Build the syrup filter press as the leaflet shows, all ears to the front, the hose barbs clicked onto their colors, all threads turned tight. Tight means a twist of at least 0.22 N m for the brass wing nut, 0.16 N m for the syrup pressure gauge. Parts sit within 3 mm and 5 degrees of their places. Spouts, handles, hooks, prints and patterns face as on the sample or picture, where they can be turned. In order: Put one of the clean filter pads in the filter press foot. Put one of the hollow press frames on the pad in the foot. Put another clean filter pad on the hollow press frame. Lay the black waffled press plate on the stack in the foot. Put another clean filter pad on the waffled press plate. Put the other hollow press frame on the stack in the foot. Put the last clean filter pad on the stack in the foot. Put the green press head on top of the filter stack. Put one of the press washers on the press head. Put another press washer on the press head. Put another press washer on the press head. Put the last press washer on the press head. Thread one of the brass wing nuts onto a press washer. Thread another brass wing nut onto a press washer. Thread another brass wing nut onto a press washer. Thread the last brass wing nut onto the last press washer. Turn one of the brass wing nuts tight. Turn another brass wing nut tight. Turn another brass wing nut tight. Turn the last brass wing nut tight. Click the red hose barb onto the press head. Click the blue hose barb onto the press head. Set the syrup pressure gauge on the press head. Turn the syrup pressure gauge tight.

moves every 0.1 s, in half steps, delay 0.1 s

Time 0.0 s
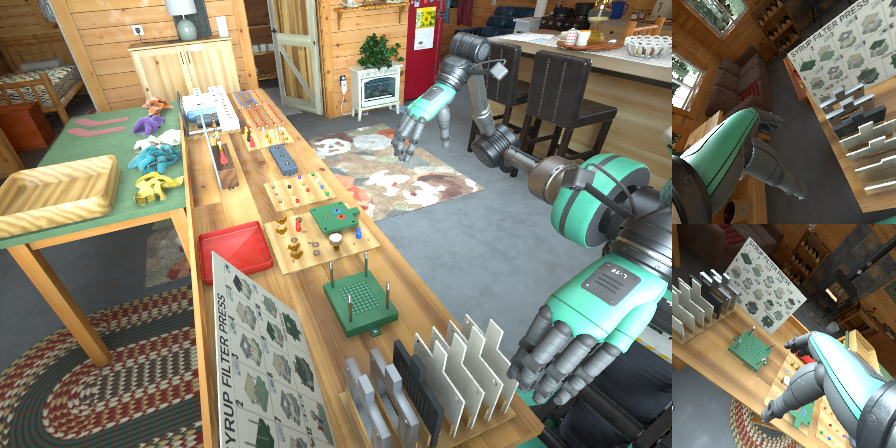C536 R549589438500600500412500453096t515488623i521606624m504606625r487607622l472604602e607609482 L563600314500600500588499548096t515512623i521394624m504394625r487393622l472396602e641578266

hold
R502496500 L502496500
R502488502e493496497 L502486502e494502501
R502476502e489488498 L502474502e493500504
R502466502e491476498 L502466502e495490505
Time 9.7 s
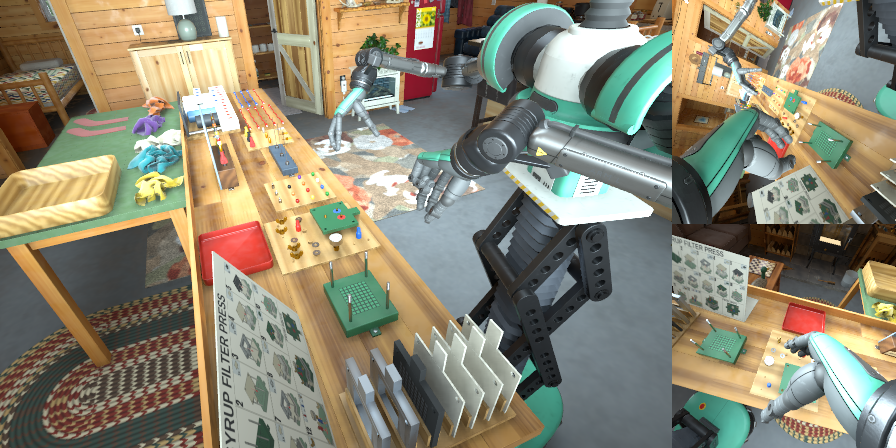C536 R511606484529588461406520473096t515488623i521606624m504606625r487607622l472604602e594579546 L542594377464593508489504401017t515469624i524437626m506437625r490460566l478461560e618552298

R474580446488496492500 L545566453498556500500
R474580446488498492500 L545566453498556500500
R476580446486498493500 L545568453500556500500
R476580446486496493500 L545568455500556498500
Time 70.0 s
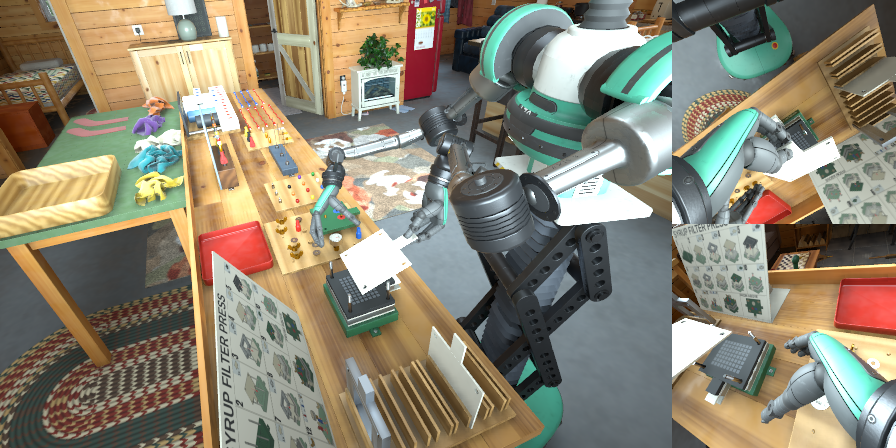C536 R497655450547568443413526458096t515488623i521606624m504606625r487607622l472604602e575605513 L537636415418534454465407495000t515459624i523447625m506447625r490458556l478458551e555577360

L472572521486502538500
L485562518488502529500
L495550513491502523500
L499530506
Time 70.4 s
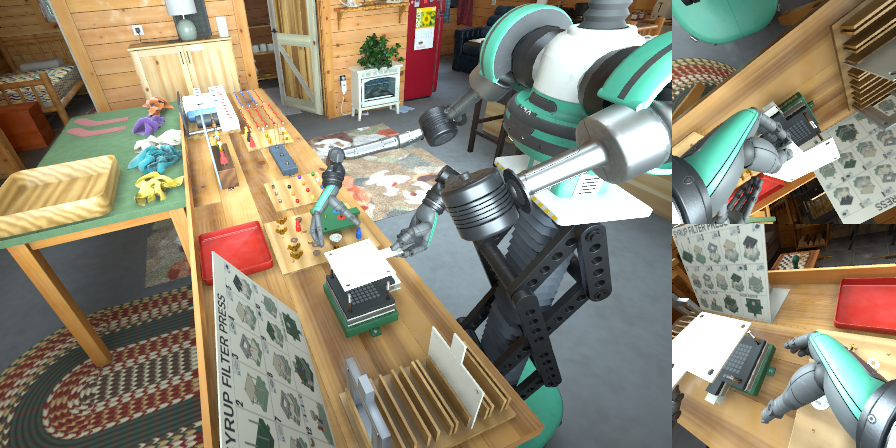C536 R497655451547568443413526458096t515488623i521606624m504606625r487607622l472604602e575605513 L533648419412509453488401504000t515459623i523447625m506447625r490458556l478458551e557584373

L500510500499500504500i493527484r499499499
L500502498
hold
hold
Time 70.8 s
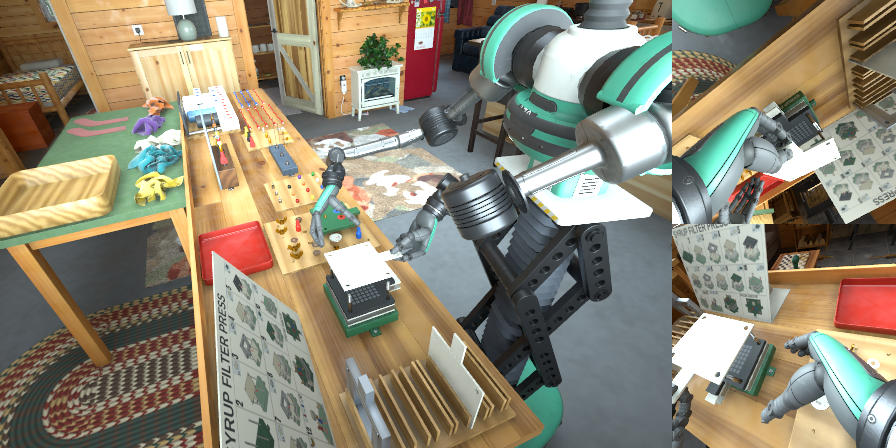C536 R497655450547568443413526458096t515488623i521606624m504606625r487607622l472604602e575605513 L533650419412507453490401505000t515459624i524447625m506447625r489457556l478458551e558585374

hold
hold
L500512498506498501500
L502522498511496502500
L502516498507496503500
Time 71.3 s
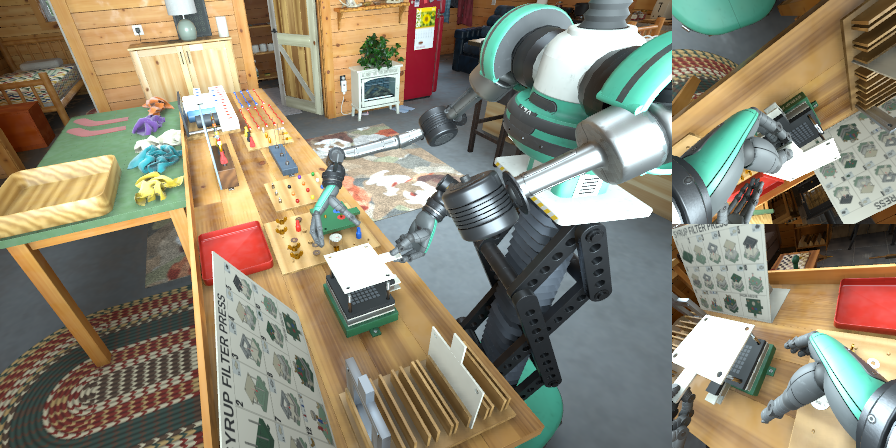C536 R497655450547568443413526458096t515488623i521606624m504606625r487607622l472604602e575605513 L533652419413508452490400501000t515459624i524447625m506447625r489457556l478458551e558586373

hold
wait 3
L500500500
hold
hold
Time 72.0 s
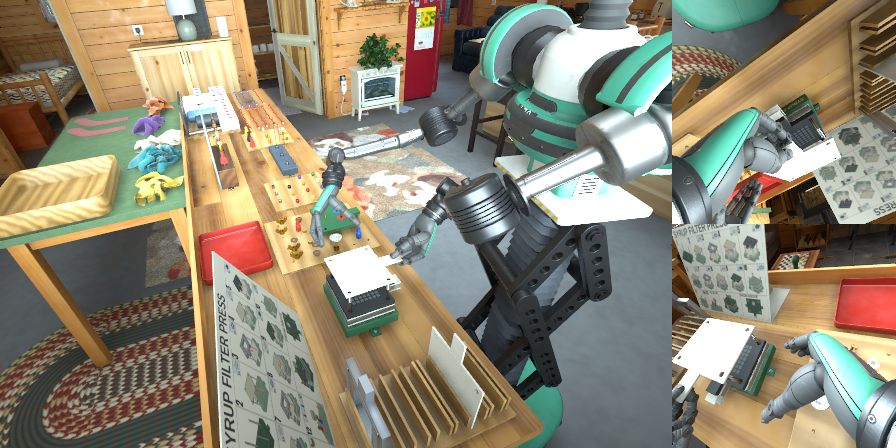C536 R497655450547568443413526458096t515488623i521606624m504606625r487607622l472604602e575605513 L533653419413508451491400500000t515459624i524447625m506447625r489457556l478458551e559587373

L500504502502500502500
L500510502
L500516500
L500518500502500500500
L500522500e512516497
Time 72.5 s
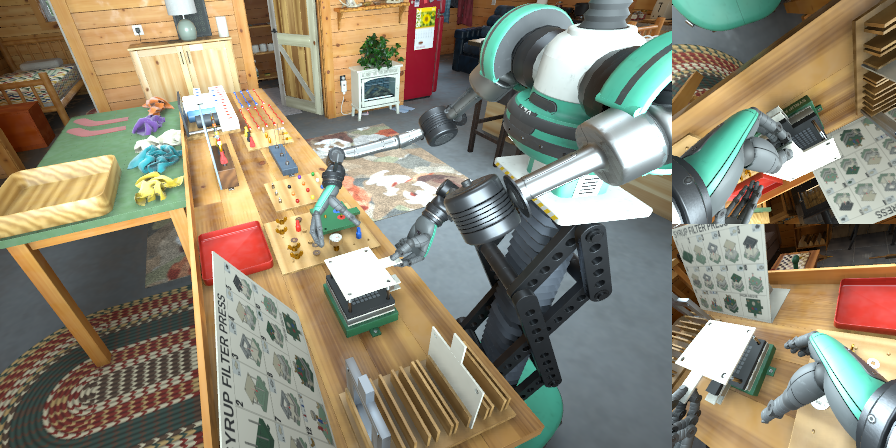C536 R497655450547568443413526458096t515488623i521606624m504606625r487607622l472604602e575605513 L533656419413508451491400499000t515459624i524447625m506447625r489457556l478458551e559588373

L500526500e518526496
L502530500e516524499
L502528500500502498500e511516502
L500516500
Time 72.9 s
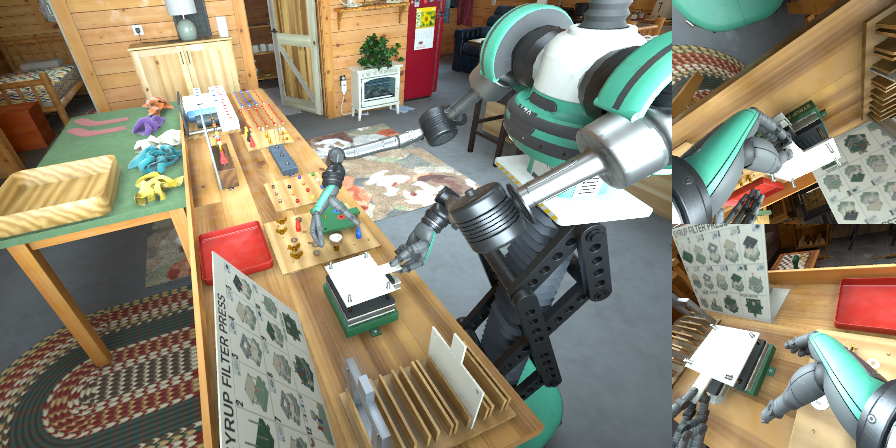C536 R497655450547568443413526458096t515488623i521606624m504606625r487607622l472604602e575605513 L533662419413509451491400498000t515459624i524447625m506447625r489457556l478458551e563593373

hold
hold
hold
hold
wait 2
